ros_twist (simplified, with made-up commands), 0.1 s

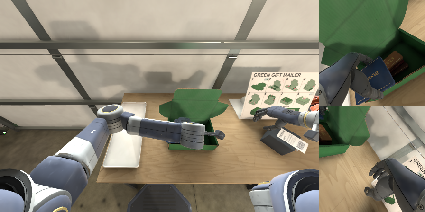R 399 -493 941, 14 1 -99, 87 47 13, 33, tips 15 23 124, 21 71 125, 4 71 125, -13 71 122, -27 74 110. L 372 -124 891, -1 0 -100, -100 9 1, 90, tips 15 4 124, 24 -102 126, 6 -100 125, -10 -43 56, -22 -42 51. Base. Head 0 49. Camera 111 -3 1400, 66 0 -75, 0 -100 0

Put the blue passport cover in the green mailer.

right_twist: {linear: {x: 0.000, y: 0.000, z: 0.000}, angular: {x: 0.00, y: 0.00, z: 0.00}}
right_gripper: {position: 0.034}
right_thumb: {thumb_x: 0.000, thumb_y: 0.000, thumb_z: 0.000}
right_index: {index_x: 0.000, index_y: 0.000, index_z: 0.000}
right_middle: {middle_x: 0.000, middle_y: 0.000, middle_z: 0.000}
right_ring: {ring_x: 0.000, ring_y: 0.000, ring_z: 0.000}
right_little: {little_x: 0.000, little_y: 0.000, little_z: 0.000}
left_twist: {linear: {x: 0.096, y: -0.171, z: -0.026}, angular: {x: 0.03, y: -0.06, z: 0.13}}
left_gripper: {position: 0.075}
left_thumb: {thumb_x: 0.000, thumb_y: 0.000, thumb_z: 0.000}
left_index: {index_x: 0.000, index_y: 0.000, index_z: 0.000}
left_middle: {middle_x: 0.000, middle_y: 0.000, middle_z: 0.000}
left_ring: {ring_x: 0.000, ring_y: 0.000, ring_z: 0.000}
left_little: {little_x: 0.000, little_y: 0.000, little_z: 0.000}
cmd_vel: {linear: {x: 0.000, y: 0.000}, angular: {z: 0.00}}
head: {pan: 0.00, tilt: 0.00}
